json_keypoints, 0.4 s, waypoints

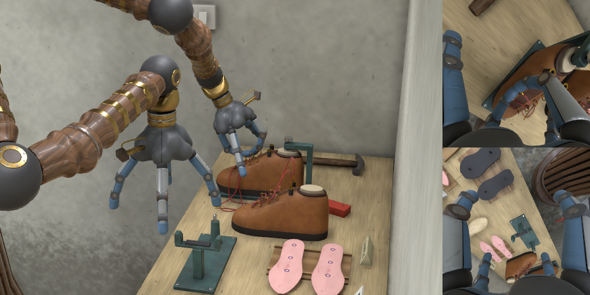R 467 -260 1074, 0 0 -100, 0 100 0, 195, tips 0 -110 179, 109 0 179, 0 109 179, -109 0 179. L 700 350 909, 46 -7 -89, 86 -24 46, 0, tips 0 7 163, 135 0 166, 0 -9 163, -135 0 167. Base. Camera 549 -1653 1790, 3 92 -39, 100 -3 -1
{"right": {"points": [467.3, -260.6, 1193.8, 467.0, -368.2, 1073.6, 467.1, -152.8, 1073.9], "thumb": [0.0, -109.6, 178.9], "index": [109.4, 0.0, 179.0], "middle": [0.0, 109.4, 179.0], "ring": [-109.4, 0.0, 179.0]}, "left": {"points": [645.4, 359.1, 1015.8, 708.8, 348.0, 914.1, 691.7, 352.7, 904.8], "thumb": [0.0, 7.5, 163.3], "index": [134.7, -0.1, 166.5], "middle": [0.0, -8.6, 163.2], "ring": [-134.9, 0.0, 166.9]}, "base": [0.0, 0.0, 0.000]}

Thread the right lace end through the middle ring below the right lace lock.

{"right": {"points": [466.9, -260.7, 1193.6, 466.7, -368.4, 1073.6, 467.0, -153.0, 1073.6]}, "left": {"points": [646.1, 379.1, 1025.8, 709.5, 368.0, 924.1, 692.4, 372.7, 914.8], "thumb": [0.0, -8.8, 148.4], "index": [121.0, -0.1, 174.9], "middle": [0.0, 15.4, 141.2], "ring": [-125.0, 0.0, 173.0]}, "base": [0.1, -0.1, 0.000]}
